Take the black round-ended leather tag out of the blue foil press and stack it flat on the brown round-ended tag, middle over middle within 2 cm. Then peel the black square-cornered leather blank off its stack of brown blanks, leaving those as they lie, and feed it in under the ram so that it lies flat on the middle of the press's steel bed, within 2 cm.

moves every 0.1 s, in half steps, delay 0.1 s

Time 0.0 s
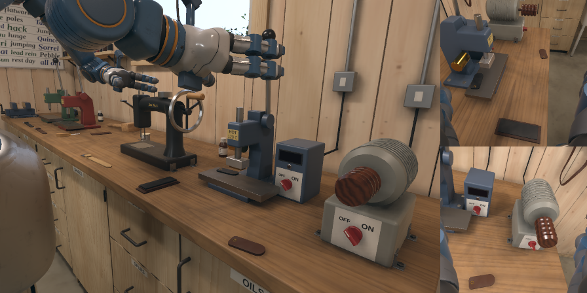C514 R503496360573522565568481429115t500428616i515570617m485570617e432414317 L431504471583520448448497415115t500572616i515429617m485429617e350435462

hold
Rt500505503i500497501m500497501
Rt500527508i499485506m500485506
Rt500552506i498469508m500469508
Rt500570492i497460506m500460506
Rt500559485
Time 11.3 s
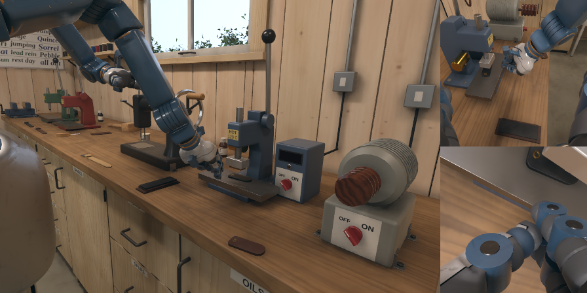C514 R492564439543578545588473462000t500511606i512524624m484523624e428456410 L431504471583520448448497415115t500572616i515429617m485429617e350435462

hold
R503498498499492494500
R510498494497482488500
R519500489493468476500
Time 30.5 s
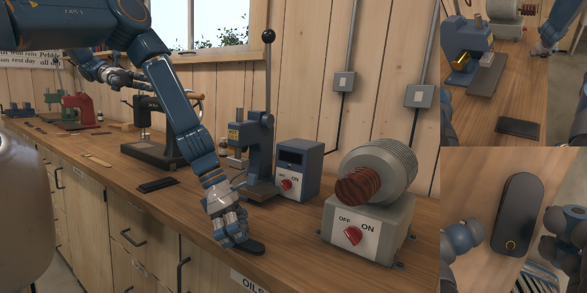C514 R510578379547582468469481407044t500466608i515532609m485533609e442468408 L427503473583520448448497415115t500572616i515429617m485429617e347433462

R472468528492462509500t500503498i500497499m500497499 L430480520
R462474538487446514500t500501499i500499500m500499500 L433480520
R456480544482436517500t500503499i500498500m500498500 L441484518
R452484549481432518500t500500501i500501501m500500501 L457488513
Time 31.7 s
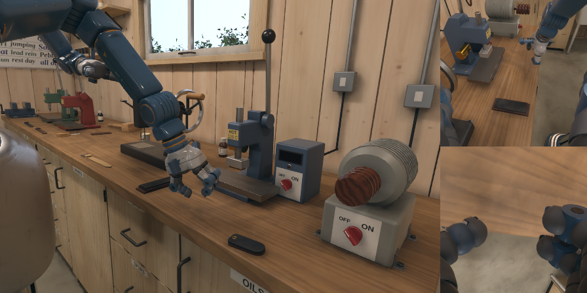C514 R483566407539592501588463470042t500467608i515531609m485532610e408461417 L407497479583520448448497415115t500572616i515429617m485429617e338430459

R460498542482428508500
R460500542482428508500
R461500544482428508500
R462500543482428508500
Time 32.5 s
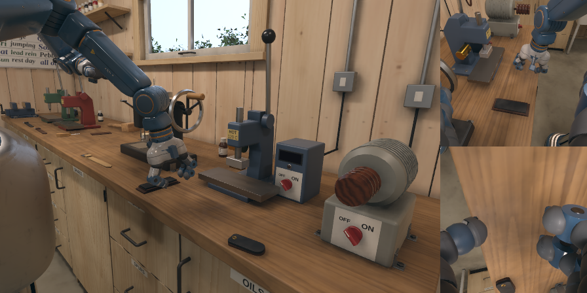C514 R466566426521597508565480574042t500467608i515531609m485532610e397462417 L407497479583520448448497415115t500572616i515429617m485429617e338430459

R460506542487426505500
R461508541489426504500e491506501 L499500498
R462506543490426506500e491508501
R461506544490426506500e494508501
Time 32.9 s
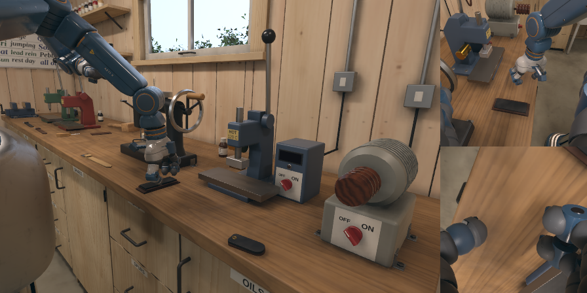C514 R458568436512599508515490598042t500467608i515531609m485532610e394463417 L407497479583520448448497415115t500572616i515429617m485429617e338430459

R460508542490426506500e495510503
R461508541490428506500e495510503
R463508540491430505500e495512503
R466506536491436505500
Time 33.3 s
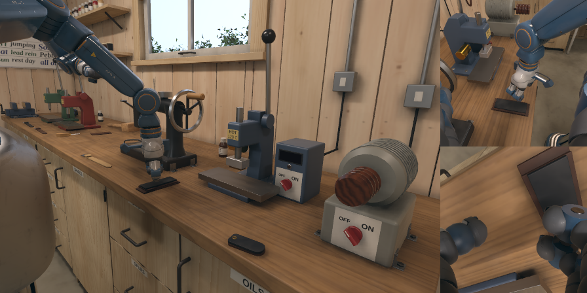C514 R449570445504600504461498592042t500467608i515531609m485532610e393466418 L407497479583520448448497415115t500572616i515429617m485429617e338430459

R470506529493446504500
R480504521495462503500
R487502514497476502500
R492502507498486501500
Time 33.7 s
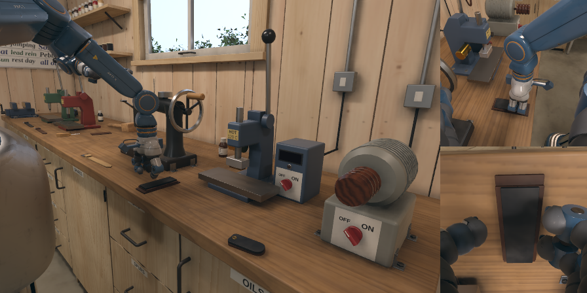C514 R444571451500600500431500572042t500467608i515531609m485532610e393467419 L407497479583520448448497415115t500572616i515429617m485429617e338430459

R497500502
hold
hold
hold
R500504500
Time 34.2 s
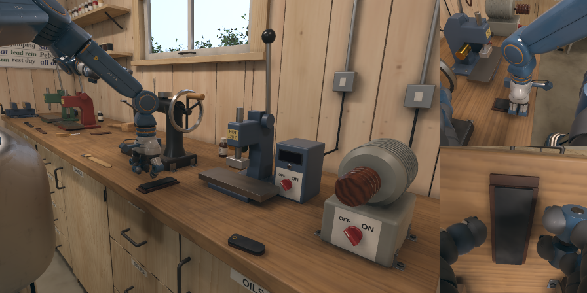C514 R443571451500600500428500569042t500467608i515531609m485532610e393467419 L407497479583520448448497415115t500572616i515429617m485429617e338430459

R500510500500502500500
R499520498
R499528498500502500500e503522505
R500530500e503524505
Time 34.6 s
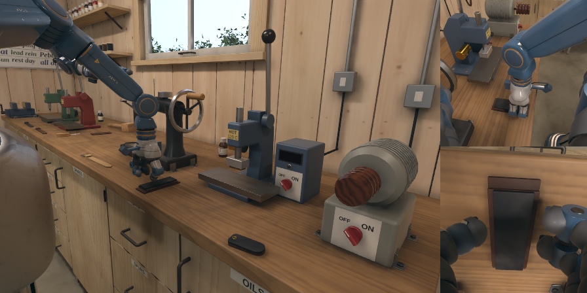C514 R443575451500600499428500570042t500467608i515531609m485532610e394470419 L407497479583520448448497415115t500572616i515429617m485429617e338430459

R500526500502502499500e505518504
R499518498e504510502
R499512498e501508502
Re501506502
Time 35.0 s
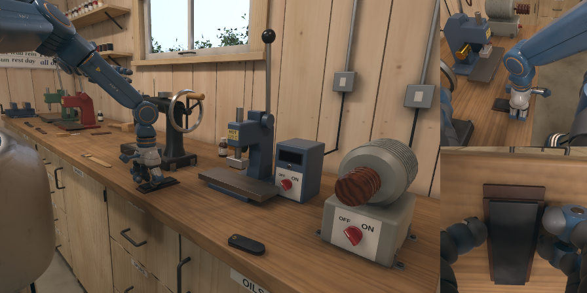C514 R443580451501600500429500571042t500467608i515531609m485532610e394473420 L407497479583520448448497415115t500572616i515429617m485429617e338430459

hold
hold
Rt500503500i500498501m500496500
Rt500509500i500492501m500491500
Rt500512500i500488500m500487499
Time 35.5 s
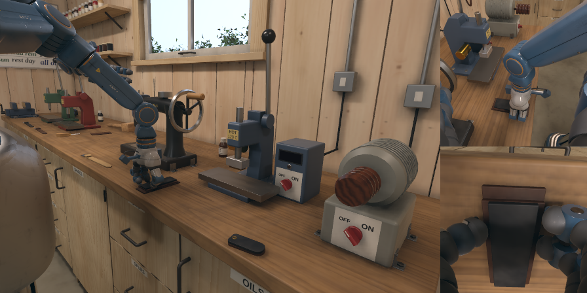C514 R443580451501600500429500571037t500470608i515530610m485529610e394473420 L407497479583520448448497415115t500572616i515429617m485429617e338430459

Rt500503499i500498499m500498499
Rt500502498i500498498m500497498
Rt500502498i500498498
Rt500504498i500497498m500496498
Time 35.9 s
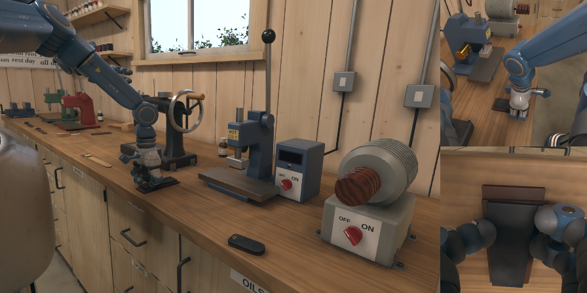C514 R443580451501600500429500571028t500474607i515525609m485525610e394473420 L407497479583520448448497415115t500572616i515429617m485429617e338430459

hold
Ri500496499
hold
R500498500
R500496500
R500492500
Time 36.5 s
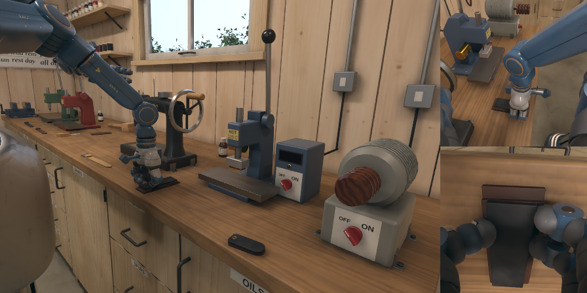C514 R443579451501600500429500571028t500474608i515525609m485525609e394473420 L407497479583520448448497415115t500572616i515429617m485429617e338430459

R499488498
R501484497
R506480494
R515474489
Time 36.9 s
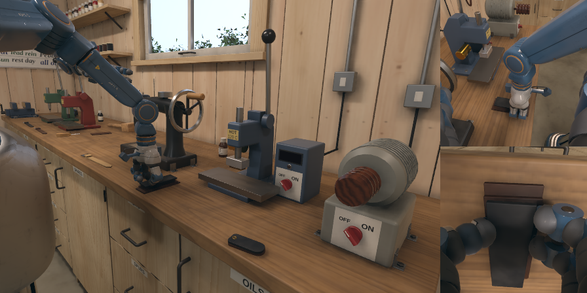C514 R443577451501600500429500571028t500474608i515525609m485525609e394471419 L407497479583520448448497415115t500572616i515429617m485429617e338430459

R527472482
R536474474e519480496
R545480467e527488498
R552484463e537484497
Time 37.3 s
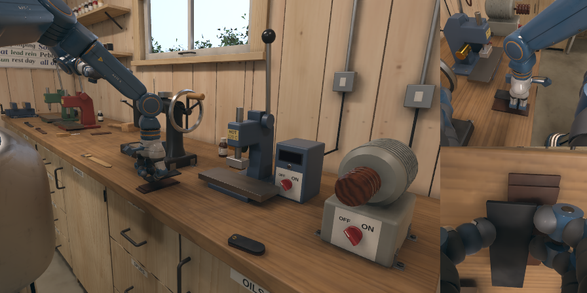C514 R449571447501600500429500571028t500474608i515525609m485525609e398466419 L407497479583520448448497415115t500572616i515429617m485429617e338430459

R561490458e547490498
R568494454e554492497
R569496451e557494495
R569496451e558496492
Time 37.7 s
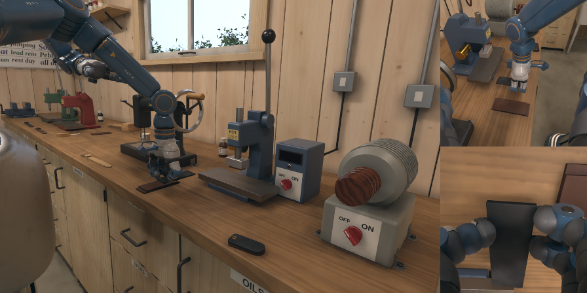C514 R463569437500600500429500571028t500474608i515525609m485525609e410464418 L407497479583520448448497415115t500572616i515429617m485429617e338430459

R569498451e559500491
R567496452e557500490
R559496459500498500500e550502490
R550498466e541504490
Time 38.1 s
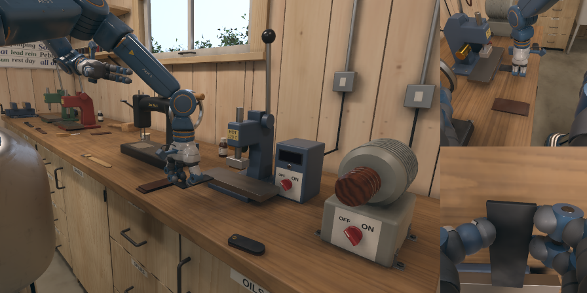C514 R478569427500600500429500570028t500474608i515525609m485525609e422464415 L407497479583520448448497415115t500572616i515429617m485429617e338430459

R534498475
R519498484
R508498493
hold
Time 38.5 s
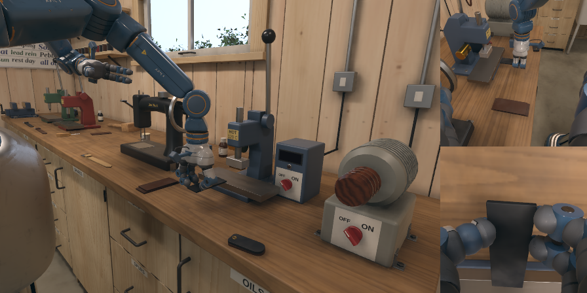C514 R485569422500600500429500570028t500474608i515525609m485525609e426464414 L407497479583520448448497415115t500572616i515429617m485429617e338430459

hold
R499500498
R500500500
R505500504502500499500
R512502512503500498500
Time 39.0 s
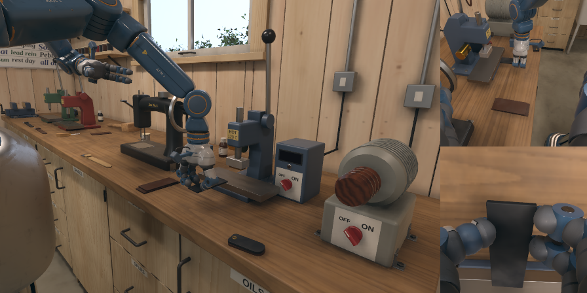C514 R485569422500600500428500570028t500474608i515525609m485525609e427464414 L407497479583520448448497415115t500572616i515429617m485429617e338430459

R523504524507500496500
R531506533509500492500
R537506539511500491500e516518500
R539506540514500492500e518520499
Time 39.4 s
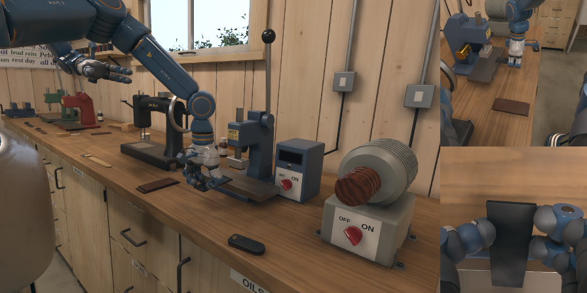C514 R490570428504600506428499570028t500474608i515525609m485525609e430467414 L407497479583520448448497415115t500572616i515429617m485429617e338430459

R537506536512500493500e521520497
R532508532509500492500
R525508527506500494500
R518508519
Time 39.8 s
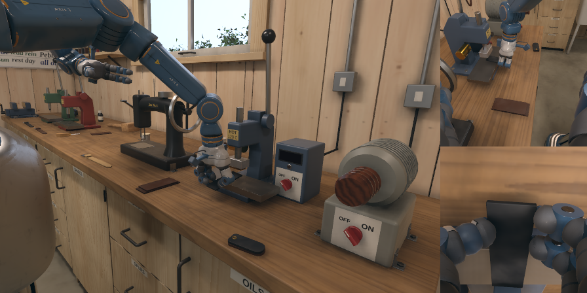C514 R498572436510599513428498570028t500474608i515525609m485525609e434471413 L407497479583520448448497415115t500572616i515429617m485429617e338430459

R513506514502500499500
R507504508t500504498i500497498m500497499
R504502502t500501500i500499500m500499500
Rt500499500i500501500m500501500
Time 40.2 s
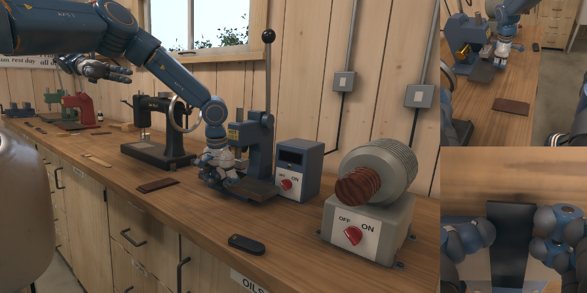C514 R500573439510598514428497570028t500474608i515525610m485525610e435474413 L407497479583520448448497415115t500572616i515429617m485429617e338430459

Rt500498500i500502500m500502500
Rt500497500i500503500m500503500
Rt500497500i500503500m500503500
Rt500494500i500506500m500506500
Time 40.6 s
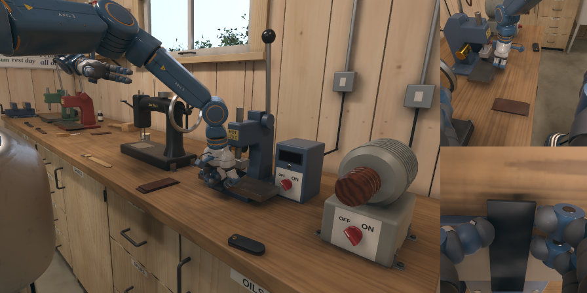C514 R501573439510598514428497570032t500472608i515526610m485526610e435474413 L407497479583520448448497415115t500572616i515429617m485429617e338430459

Rt500494500i500506500m500506500
hold
hold
hold
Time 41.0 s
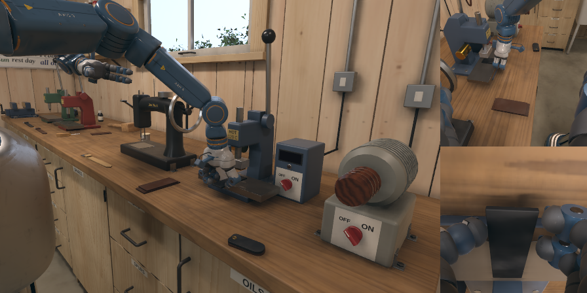C514 R501573439510598514428497570043t500466608i515532610m485532610e435474413 L407497479583520448448497415115t500572616i515429617m485429617e338430459

R497496499
R496490498
R494484494
R488482488
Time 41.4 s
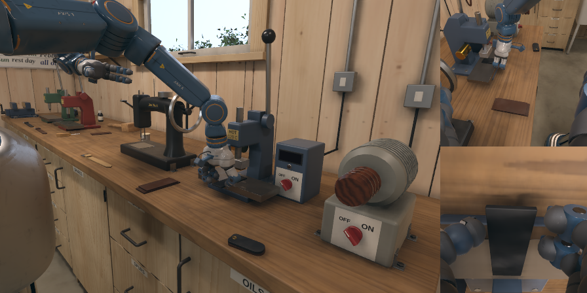C514 R500571438510598514428497570044t500466608i515533610m485533610e435472413 L407497479583520448448497415115t500572616i515429617m485429617e338430459

R479488475
R471494466502500499500e485466497
R474504464506500494500e492466493
R485510467512500488500e507462484
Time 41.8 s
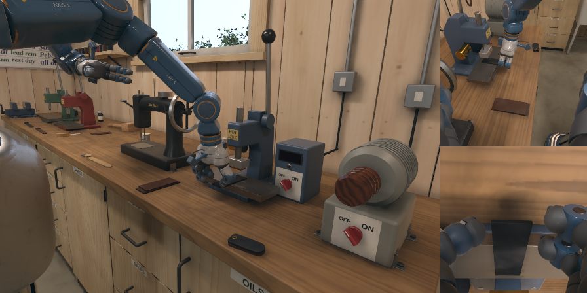C514 R495570432512598516428497570044t500466608i515533610m485533610e432465412 L407497479583520448448497415115t500572616i515429617m485429617e338430459

R498512469514500485500e524466477
R500522465511502487500e487514510
R507522468510502485500e421588555
R511510482515500482500e386644566
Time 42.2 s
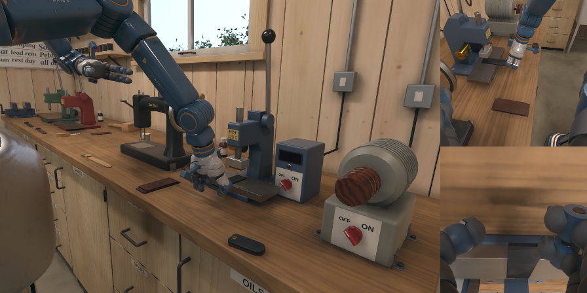C514 R495575424522594524429499570044t500466608i515533610m485533610e427469415 L407497478583520448448497415115t500572616i515429617m485429617e338430459

R512502493517500481500e404642542
R510502494513500486500e442598515
R508506491508500491500e474560503
Re487530501
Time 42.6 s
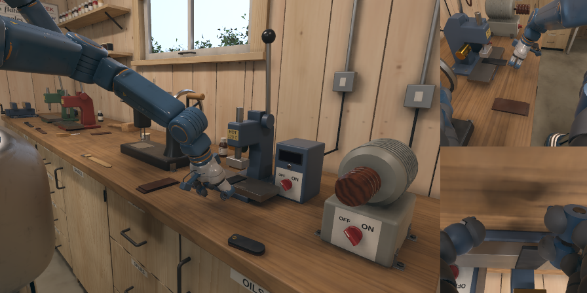C514 R497575423532589533428500570044t500466608i515533610m485533610e413492421 L407497479583520448448497415115t500572616i515429617m485429617e338430459

hold
hold
hold
hold
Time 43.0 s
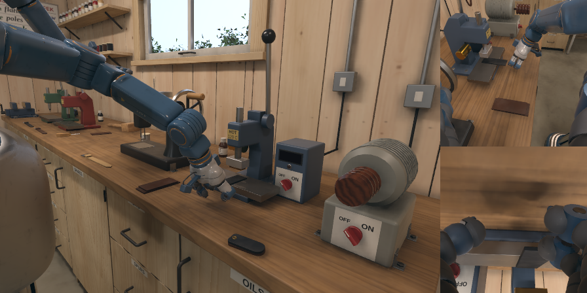C514 R497576423533588533428500570044t500466608i515533610m485533610e412493421 L407497479583520448448497415115t500572616i515429617m485429617e338430459

hold
R502500503
R506502506
R512502509
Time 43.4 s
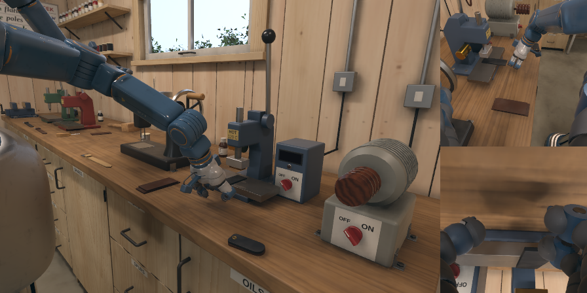C514 R498576423532589533429500570044t500466608i515533610m485533610e413493421 L407497479583520448448497415115t500572616i515429617m485429617e338430459

R515502514
R515500517
R514500515
R515498514502500499500
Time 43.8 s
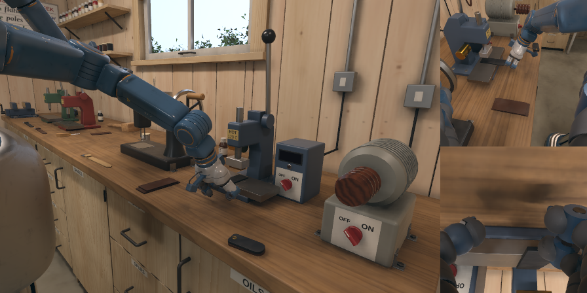C514 R501576427532589533429500570044t500466608i515533610m485533610e416493420 L407497479583520448448497415115t500572616i515429617m485429617e338430459

R515498514
R515500514
R513500514
R505496504
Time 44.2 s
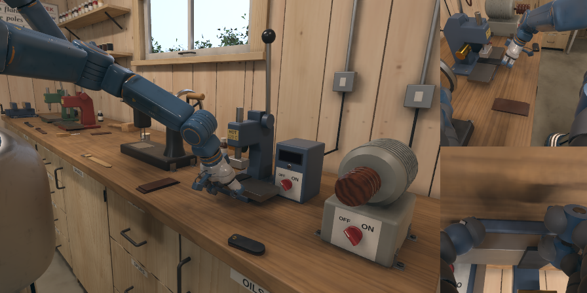C514 R504576430533588534428500570044t500466608i515533610m485533610e418493420 L407497479583520448448497415115t500572616i515429617m485429617e338430459

R493492492
R476482479
R464474466501500497500t500497500i500503500m500503500
R454462457502500496500t500492504i500508504m500508504e447492508
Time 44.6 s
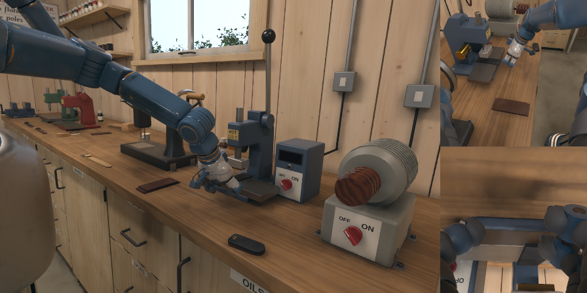C514 R500573426533588534428500570045t500465608i515533610m485533610e414491420 L407497479583520448448497415115t500572616i515429617m485429617e338430459

R449454451503500498500t500487508i500513508m500513508e432512507
R447446448505500497500t500484507i500516507m500516507e428532503
R447442448504500495500t500481505i500518504m500518504e432534498
R451446452504500495500t500481502i500519501m500519501e440532496
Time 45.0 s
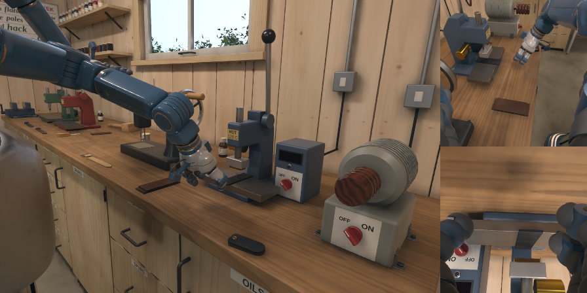C514 R489562415536586537429500570077t500449616i515549617m485549617e399495421 L407497479583520448448497415115t500572616i515429617m485429617e338430459

R458454460504500495500t500480500i500519500m500519500e455526494
R471468473t500486500i500514500m500514500e469518495
R482480485502498499500e486510496
R492492491t500496499i500505499m500505499e495508499
